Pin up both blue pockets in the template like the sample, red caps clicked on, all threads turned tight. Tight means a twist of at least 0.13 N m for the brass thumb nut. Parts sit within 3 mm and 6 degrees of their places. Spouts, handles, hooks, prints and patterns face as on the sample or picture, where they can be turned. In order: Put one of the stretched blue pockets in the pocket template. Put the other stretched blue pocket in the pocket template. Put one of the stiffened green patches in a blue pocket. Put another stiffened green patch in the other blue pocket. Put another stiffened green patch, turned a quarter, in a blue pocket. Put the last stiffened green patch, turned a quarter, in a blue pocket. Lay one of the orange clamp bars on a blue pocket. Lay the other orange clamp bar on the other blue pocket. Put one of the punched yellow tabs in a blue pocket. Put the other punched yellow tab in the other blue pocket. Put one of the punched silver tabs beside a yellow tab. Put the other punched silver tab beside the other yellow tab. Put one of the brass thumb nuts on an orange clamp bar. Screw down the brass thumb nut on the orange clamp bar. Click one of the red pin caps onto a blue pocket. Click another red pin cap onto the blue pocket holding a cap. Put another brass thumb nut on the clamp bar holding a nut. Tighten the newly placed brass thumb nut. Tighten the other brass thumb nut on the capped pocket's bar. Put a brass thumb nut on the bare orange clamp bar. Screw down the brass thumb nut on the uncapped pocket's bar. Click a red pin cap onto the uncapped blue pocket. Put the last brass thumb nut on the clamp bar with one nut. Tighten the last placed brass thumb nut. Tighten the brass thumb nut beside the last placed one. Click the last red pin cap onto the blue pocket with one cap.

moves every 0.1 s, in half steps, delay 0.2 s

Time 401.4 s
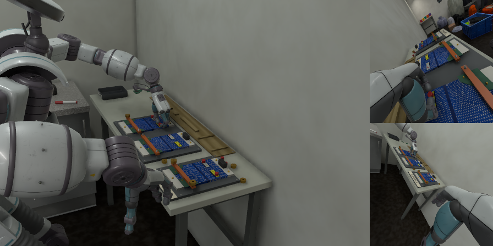C525 R479659447500600500550500587119t521486652i530630654m506630655e370576379 L472706677500600502441498581010t524464632i526423635m509444580e355616709

L499482503492500494500m500500507
L499482503m500501506
L497486499497500499500
Lm500500502
Lm500500501
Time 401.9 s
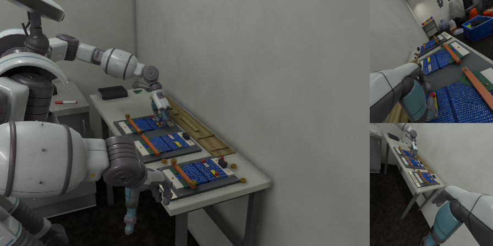C525 R479659447500600500550500587119t521486652i530630654m506630655e370576379 L472703677502600499441502580009t524463633i526421635m509445590e353616709

Lt500498500i500502500
Lt500495500i500505500
hold
Li501505500
Lt501497500i501505500
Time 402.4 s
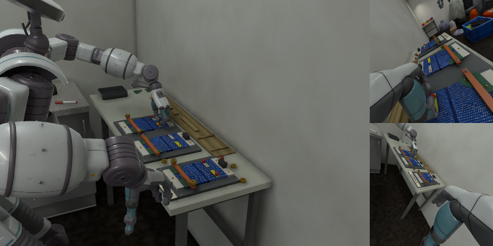C525 R479659447500600500550500587119t521486652i530630654m506630655e370576379 L472702677502600498441503580006t524461633i526423635m509446592e353616709

Li501505500
Lt500497500i500505500
Lt500496500i500505500
Lt500496500
Lt500496500
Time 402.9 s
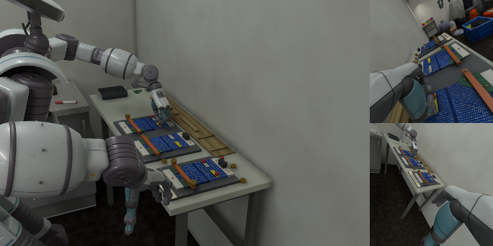C525 R479659447500600500550500587119t521486652i530630654m506630655e370576379 L472702677502600498441503580000t524456633i527431636m509446592e353616709

Lt500495500
L500502500t500499499i500502499
L500506500t501493495i502509495m500500498
L500510500t501496497i501506497m500501496
L500512500t500499499i500502499
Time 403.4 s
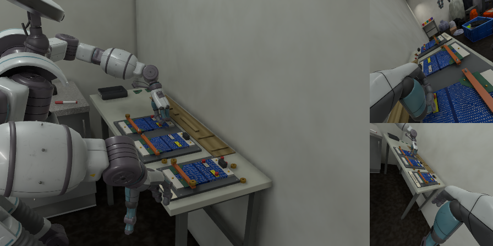C525 R479659447500600500550500587119t521486652i530630654m506630655e370576379 L472702677502600498441503580000t524451634i528434636m509446592e353616709

L500516500i500501500m500500496e508498499
L501522502t501495498i501504498m500500496
L501526502t502488495i502510495
L499532503t503481490i503516490m500500497
L499534503t503481490i503517490m500500496
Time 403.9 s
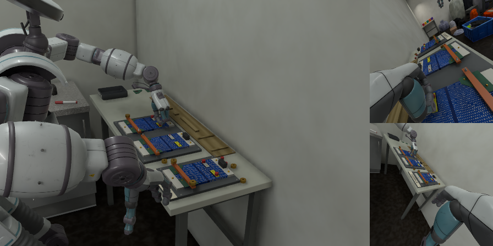C525 R479659447500600500550500587119t521486652i530630654m506630655e371576379 L472703677503600498441503580000t524452632i528436634m509446587e354615709

L498536501
Li503516491m500500497
L498534501t503481491m500499497
L498524501
L498514501m500498498
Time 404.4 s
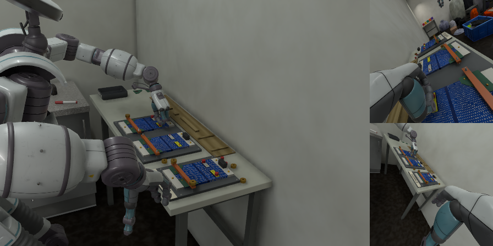C525 R479659447500600500550500587119t521486652i530630654m506630655e371576379 L472704677503600498440503580000t524451631i529437632m509446581e354616709

L498504501m500499499
L500496500
L500486500t502489494i502508495m500501503
L500480500t501503498i499494499m500502509
L500486500t500513501i496484501m500501509
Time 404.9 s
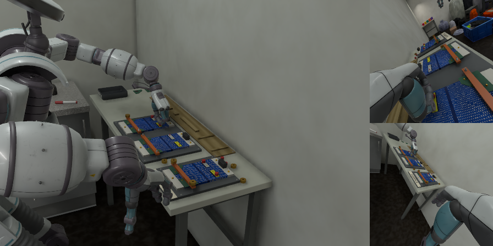C525 R479659447500600500550500587119t521486652i530630654m506630655e370576379 L472703677502600498441503580000t524450632i528437634m509444579e354616709

L500494500t500514502i495484502m500500508
Li497490502m500500507
Lt500504501
L500502500t500499500i499500500
L500508500499500503500i500501500
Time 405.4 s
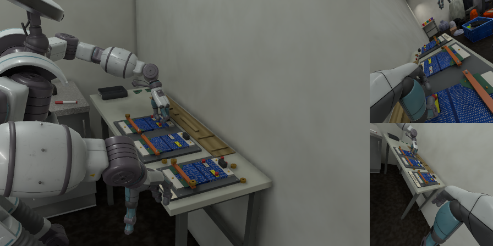C525 R479659447500600500550500587119t521486652i530630654m506630655e370576379 L472700677502600498441503580009t524463633i527421635m509446591e353615709

L500512500t500497500i500502500
L500510500t500495500i501505500
Lt500496500
Li501505500
Lt500498500i500505500
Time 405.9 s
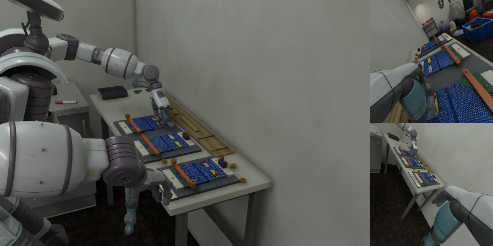C525 R479659447500600500550500587119t521486652i530630654m506630655e370576379 L472702677501600498441503580005t524460633i526423635m509446593e354616709

Lt500497500i500505500
Lt500497500i501505500
Lt500496500i501505500
Lt500496500i501504500
Lt500496500i500503500
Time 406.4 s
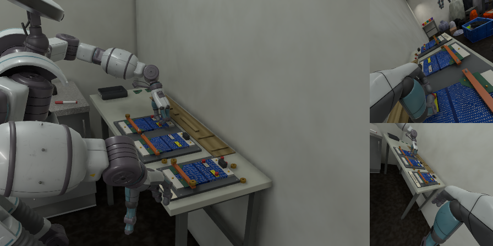C525 R479659447500600500550500587119t521486652i530630654m506630655e370576379 L472702677501600498441503580000t524456633i527431635m509446593e354616709

Lt500496500
L500504500t500500499
L500506500t500498499i500503499m500500498
L500512500m500500496
L500516500
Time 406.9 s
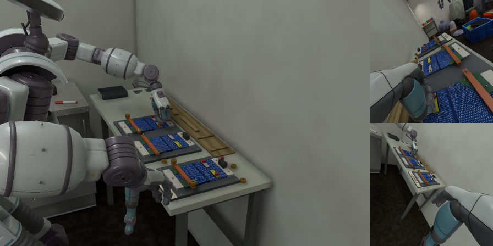C525 R479659447500600500550500587119t521486652i530630654m506630655e371576379 L472702677501600498441503580000t524452634i528434636m509446593e354616709

L500522500t500498499m500500496
L498530501t501491496i501508496m500500497e506504500
L498536501t503484492i503514492m500500496
L498542501t504480490i504517490m500500496
L498546501m500500496
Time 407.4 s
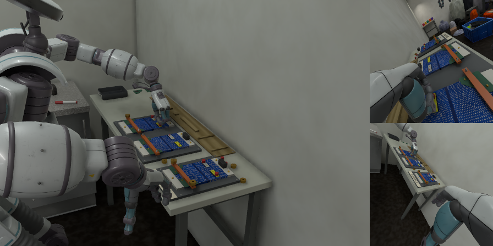C525 R479659447500600500550500587119t521486652i530630654m506630655e371576379 L472703677502600498440503580000t524452632i528436634m509446588e354616708

L498548501m500500496
Lm500500496
L498546501
L498534501m500499498
L498520501
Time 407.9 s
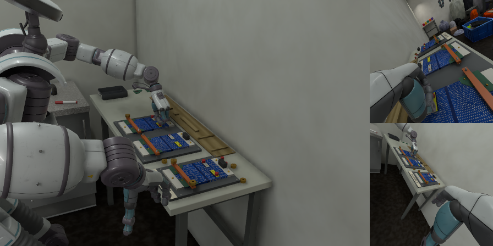C525 R479659447500600500550500587119t521486652i530630654m506630655e371576379 L472704677502600498440503580000t524452631i528437632m509446581e355616708

L499508498
L499498498i503515491m500499499
L500488500t503488494i502508495m500500502
L500480500t501502498i499494499m500501508
L500484500t500512501i498484501m500500510
